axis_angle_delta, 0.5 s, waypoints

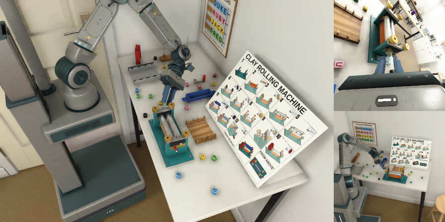R 365 -266 85, -63 -62 -47, -66 11 74, 22. Camera 24 -933 796, 32 62 -72, 89 -46 0

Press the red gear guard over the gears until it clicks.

position: 0.7 6.2 0.8; rotation: 0.92 -0.18 0.36 11.6; gripper: 6.3
